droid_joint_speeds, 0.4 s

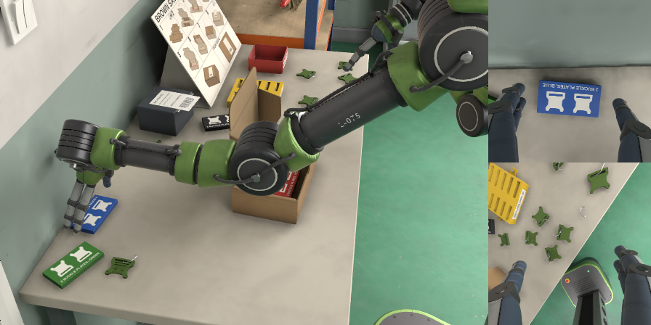R joints 34 1 127 60 -109 112, 455 -320 132, 27 14 -95, -44 -86 -25, 126, tips 0 -75 145, 12 74 147, -12 74 147. L joints 25 43 52 41 -86 78, 727 441 39, 24 9 -97, 33 -94 0, 126, tips 0 75 145, 12 -74 147, -12 -74 147. Torso joints 598. Base. Camera -135 1006 868, 49 -64 -60, -80 -60 -1

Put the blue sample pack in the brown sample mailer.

[0.00, 0.00, 0.00, 0.00, 0.00, 0.00, 0.00, 0.000, 0.000, 0.000, 0.000, 0.000, 0.000, 0.000, 0.000, 0.000, 0.00, 0.02, -0.15, 0.01, 0.09, -0.08, 0.00, 0.000, 0.000, 0.000, 0.000, 0.000, 0.000, 0.000, 0.000, 0.000, 0.000, 0.000, 0.000, 0.000]
